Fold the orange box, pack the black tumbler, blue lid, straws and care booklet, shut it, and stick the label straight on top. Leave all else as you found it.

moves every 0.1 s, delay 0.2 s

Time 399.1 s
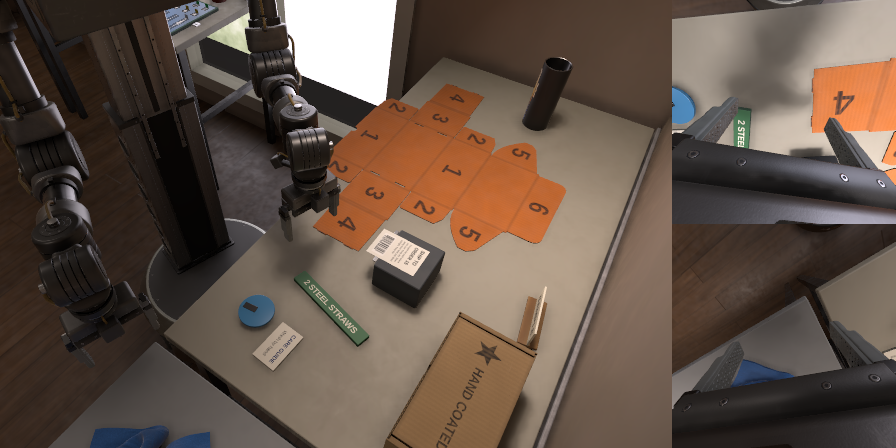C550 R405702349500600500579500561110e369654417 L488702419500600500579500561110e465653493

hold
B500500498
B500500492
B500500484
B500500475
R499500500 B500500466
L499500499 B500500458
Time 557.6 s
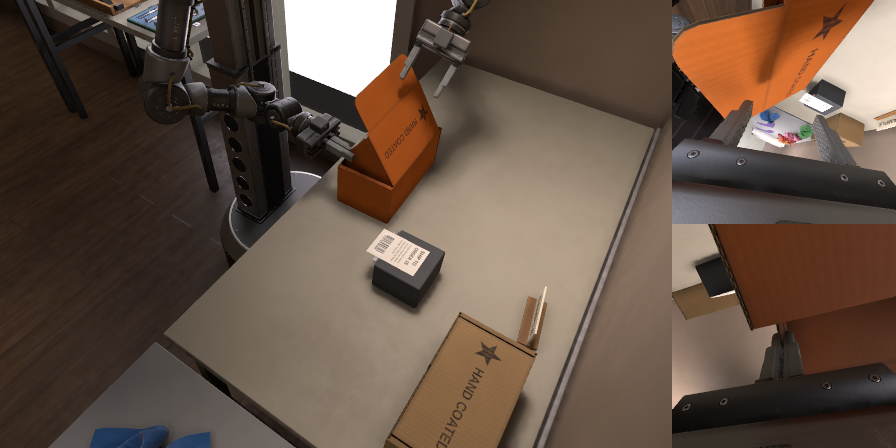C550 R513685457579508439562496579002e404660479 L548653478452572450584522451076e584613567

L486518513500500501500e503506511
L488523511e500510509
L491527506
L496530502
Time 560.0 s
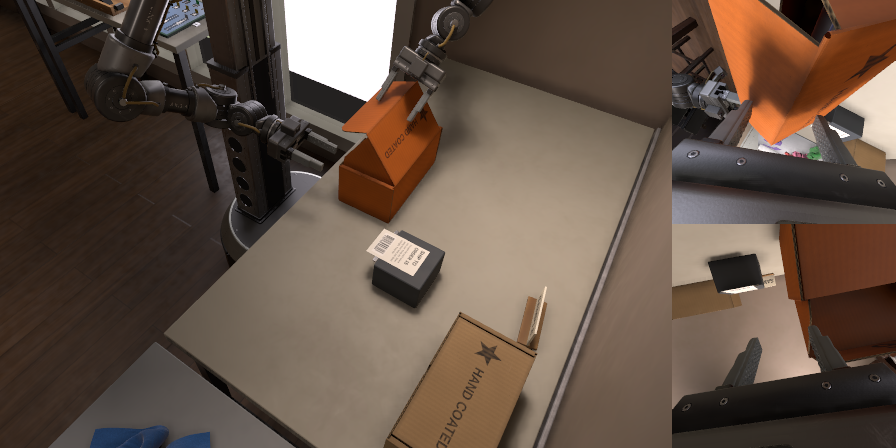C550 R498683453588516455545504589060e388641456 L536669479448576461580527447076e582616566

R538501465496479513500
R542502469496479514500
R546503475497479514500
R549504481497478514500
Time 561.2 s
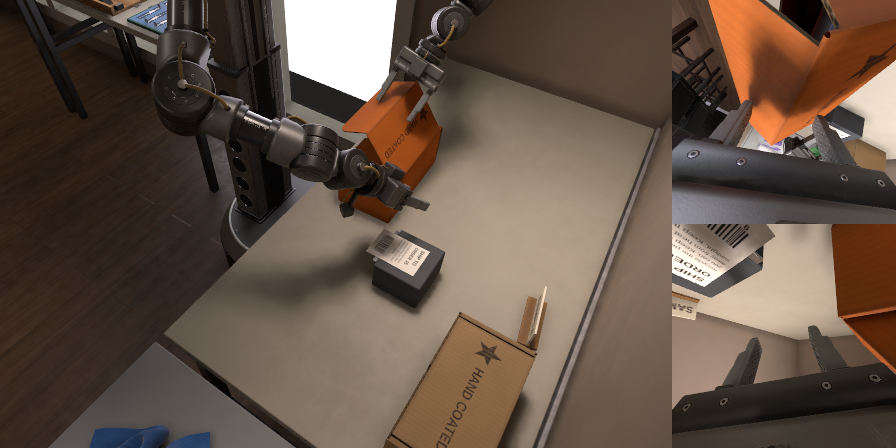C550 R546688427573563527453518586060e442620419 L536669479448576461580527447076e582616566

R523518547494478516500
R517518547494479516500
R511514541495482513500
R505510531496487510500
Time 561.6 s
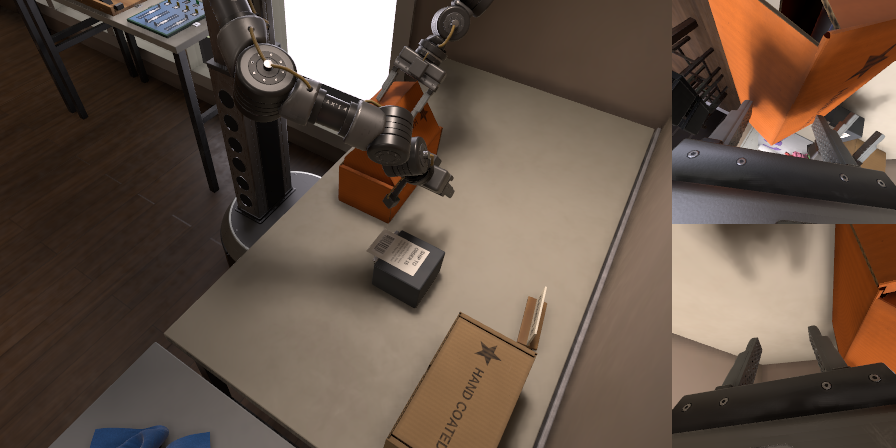C550 R560694441548578541426511566060e474615426 L536669479448576461580527447076e582616566

R496506521498493506500
R490502514 L500502500499500498497
R490501506 L499506501496500494500
L497511503493500490500
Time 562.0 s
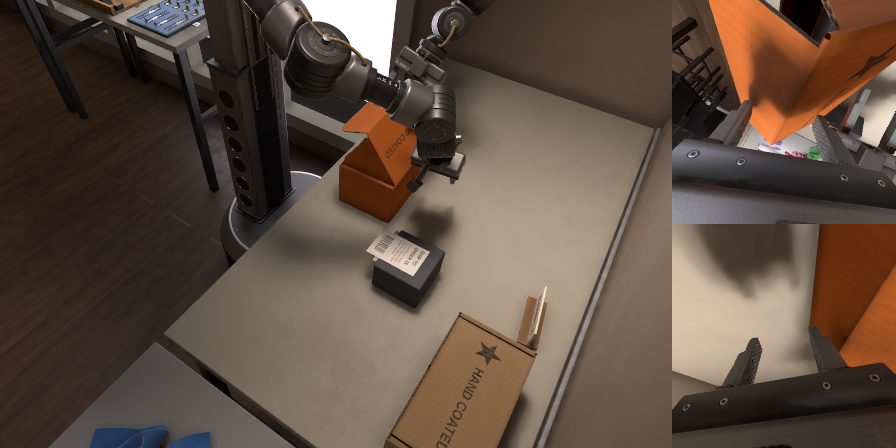C550 R564699458524587544412500547060e492612436 L536669479448576461580527447076e582616566

R500500501 L497513504491500486497
L498512505489500484500
L499511505489500483497
L499510505489500482500
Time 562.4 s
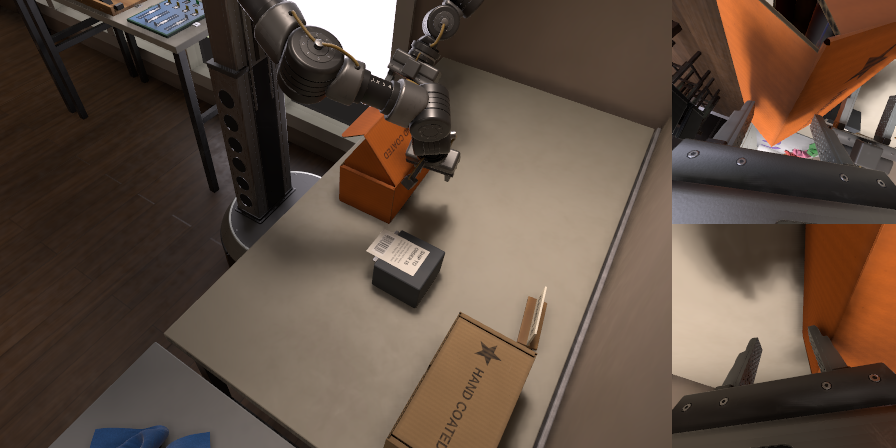C550 R562700459523587544412500547060e490613434 L535671480454577456582517445071e582619570

L499509503489500482497
L500510502488499482500
L502510501488499482497
L502509500489499483500
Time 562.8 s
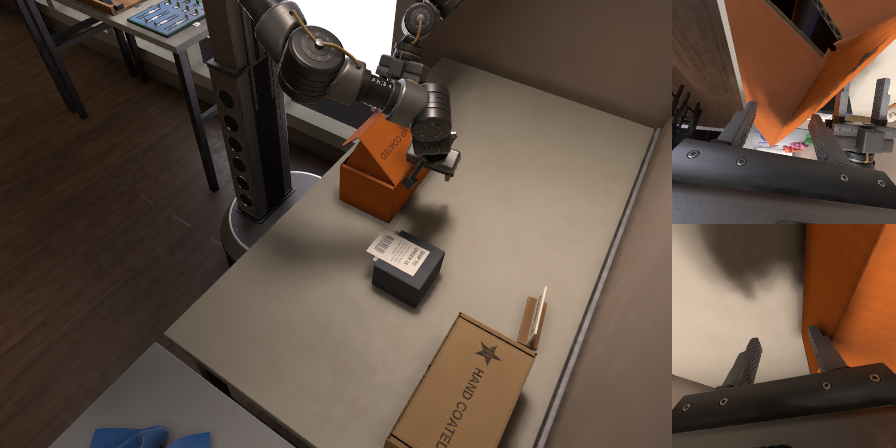C550 R562699459523587544412500547060e490613434 L533675482474578443582487444066e581624575

L502506500493500489497
hold
L503501500499499498497
hold
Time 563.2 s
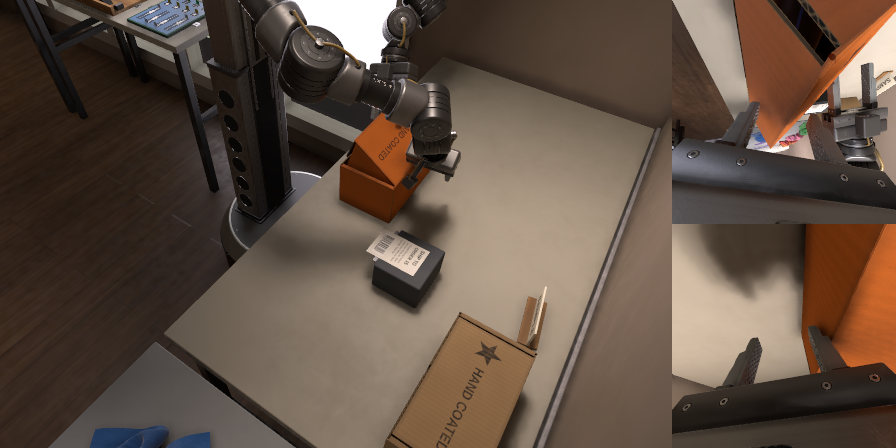C550 R562699459523587544412500547060e490613434 L533679482489573433578464448060e579631581

L503501500500499499497
hold
L503501500500500499497
Le502498499
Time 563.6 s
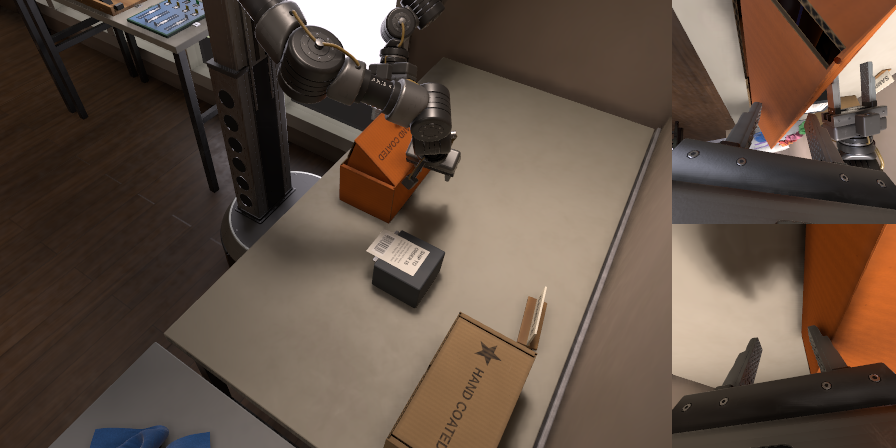C550 R562699459523587544412500547060e490613434 L533679482490573432577463448055e579631582

hold
hold
hold
L502504500497499496500
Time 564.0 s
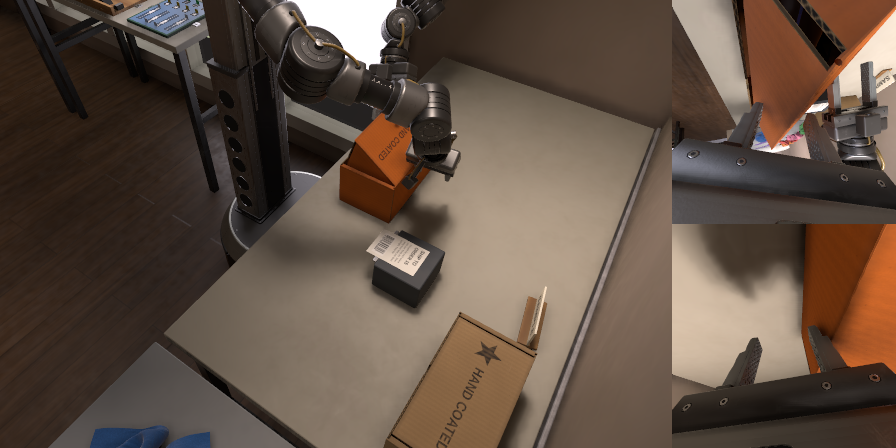C550 R562699459523587544412500547060e490613434 L533679482489573433577463448052e579631581

L500507501495499492497
L498509502494499490497
L499509502494499490497
L499510502494500491500
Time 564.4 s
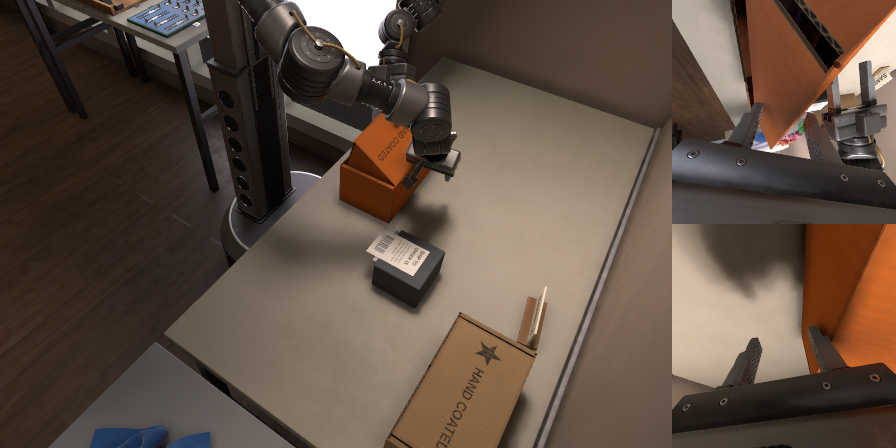C550 R562699459523587544412500547060e490613434 L533680482492571430576459449052e578633583

L498510503496500493508
L494505506501499501500
L488501509506499508516
L486500510508499511500
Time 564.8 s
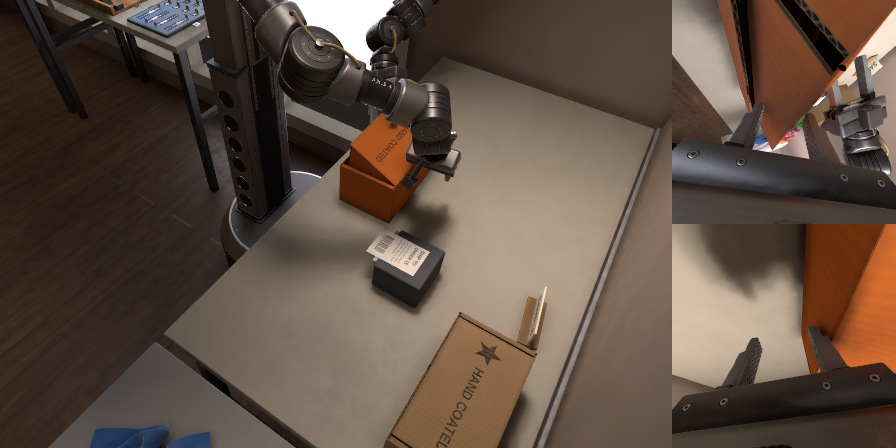C550 R562699459523587544412500547060e490613434 L531683483500566425570447453050e575638587

L486504511507500510500
L489510508505500507500
R500500500 L493516505
L496519504
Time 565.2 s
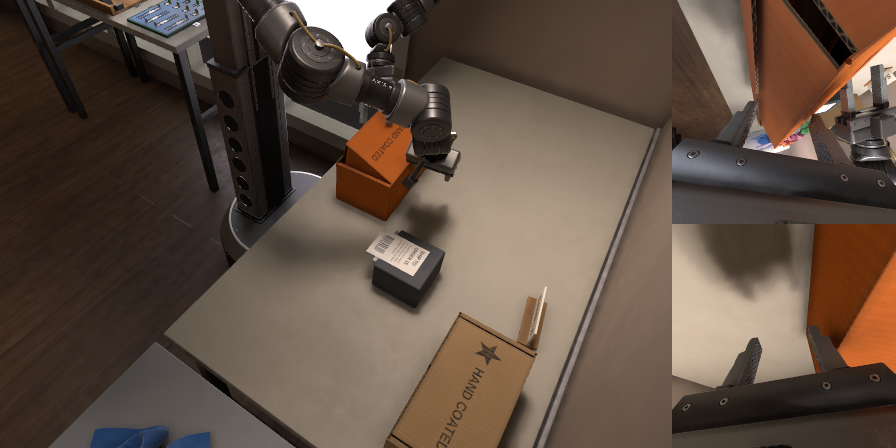C550 R562700459523587544412500547060e490613434 L526684487492572431576459449067e575638586

L497520503
L499519502
L499519501
L500513501
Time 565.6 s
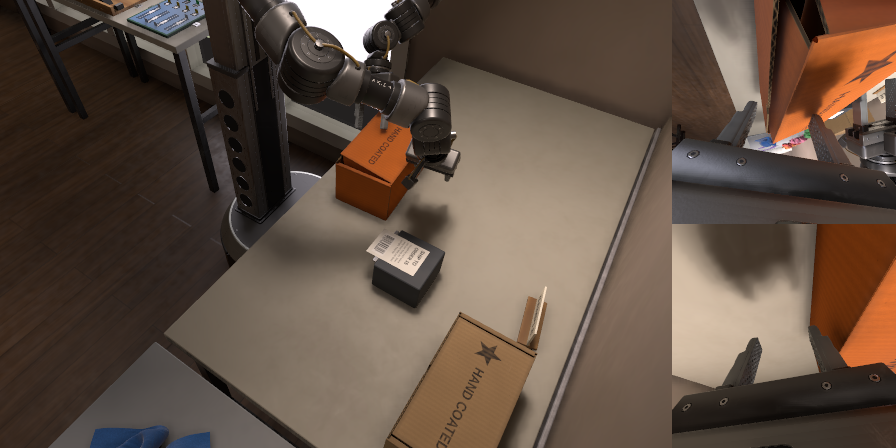C550 R562700459523587544412500547060e490613434 L524690488490573432577462448066e572641588

hold
hold
R505481499500498500500 L496484503
R508464498501498500497 L493467505501500500497e509490493
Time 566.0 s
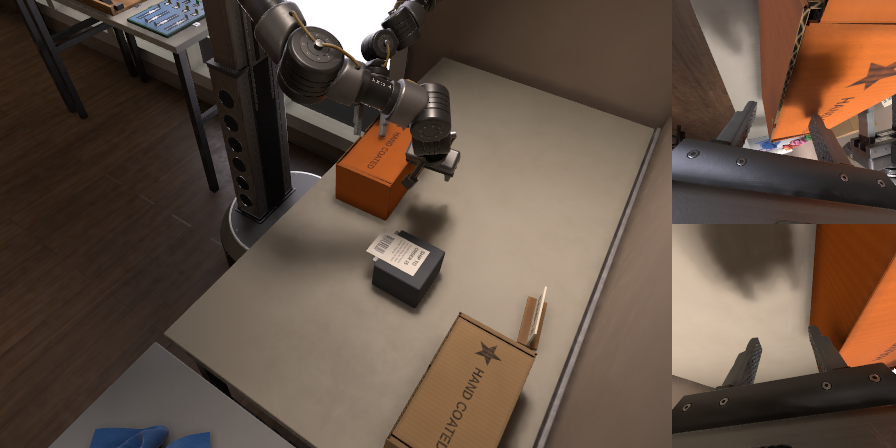C550 R562700459523587544412500547060e490613434 L524695488490573432577462449067e570643589

R506462496506504498500 L497465503500499501500e511487491
R496478494512511497500 L505478501501498503497
R489490490518517495497 L518486496503496507500
R487494487520520494500 L531486491506494511497
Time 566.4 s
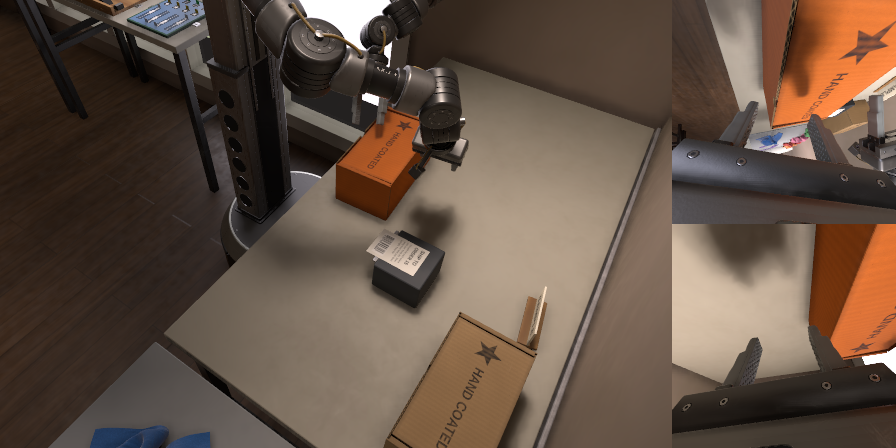C550 R564691459523586545411500546060e489608431 L522687490490573432577462448064e573640587

R484498485521522494497 L542487489508492514500
R484497486521522494500 L547486488508491516497
R483497486521522494497 L548485490509490516500
R483497485521522493500 L545483492509491515497
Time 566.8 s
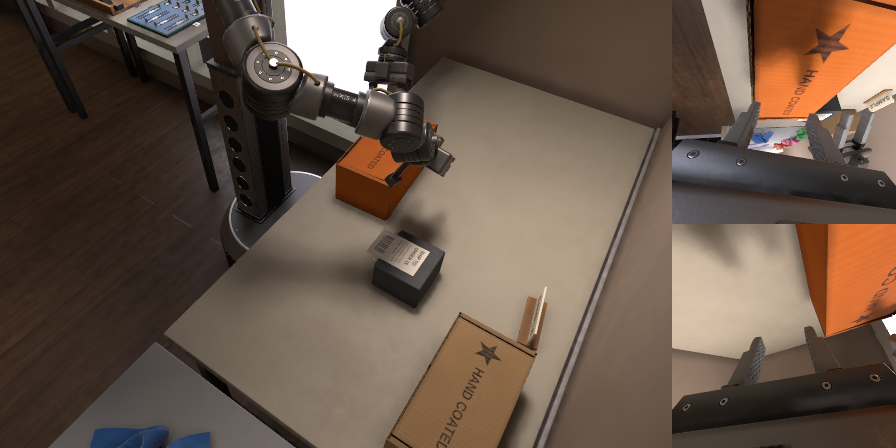C550 R559686454543570557426491567051e471617425 L533680487485576437585477453058e579633584

R483497484521521493497e450523504 L527488496506494510500
R483497483521521493500 L511495498502497504497
R483497483521521494497
R482497483521522494500 L500500500500500500497
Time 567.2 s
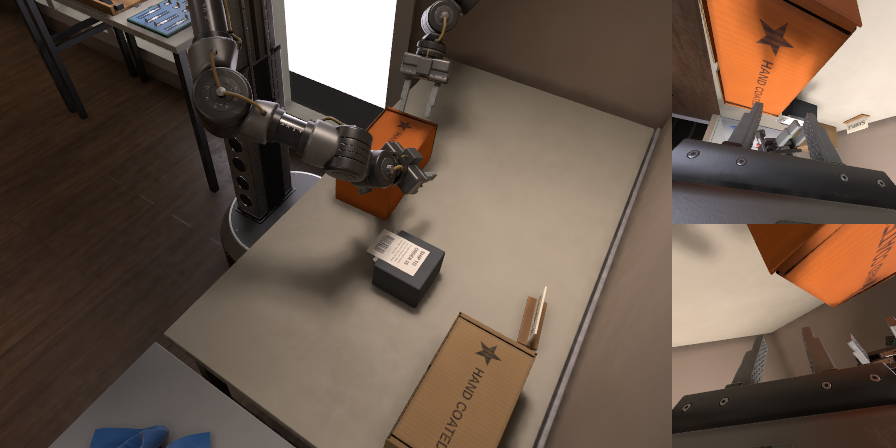C550 R552685448566548558448475581045e450627425 L550675484477579443593499462052e585624582

R483497482521522494497
R483498482521521493500 L500499500500500500497
R482498481521521493497
R482498481521522494500 L500500500499500500497
